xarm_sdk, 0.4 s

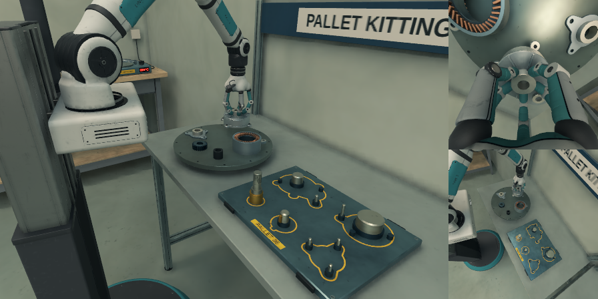R 570 300 104, 0 0 -100, 9 100 0, 39, tips 0 -26 146, 26 -8 146, 16 22 146, -16 23 146, -26 -8 146. Base. Camera 110 -765 497, 32 84 -44, 94 -35 0
arm.set_servo_cartesian([569.8, 300.1, 104.0, 180.0, -0.1, 174.9])
arm.set_gripper_position(208)
arm.move_thumb(0.0, -26.0, 146.2)
arm.move_index(25.9, -8.0, 145.9)
arm.move_middle(16.1, 22.4, 146.2)
arm.move_ring(-16.2, 23.4, 145.9)
arm.move_little(-25.5, -8.3, 145.6)
base.move(0.0, 0.0, 0.0)

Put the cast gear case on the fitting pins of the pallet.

arm.set_servo_cartesian([577.0, 222.0, 127.8, 180.2, -0.2, 147.8])
arm.set_gripper_position(129)
arm.move_thumb(0.0, -0.2, 131.3)
arm.move_index(-8.0, 1.0, 123.9)
arm.move_middle(-4.8, -7.5, 123.3)
arm.move_ring(3.7, -5.6, 123.9)
arm.move_little(6.4, 3.5, 123.7)
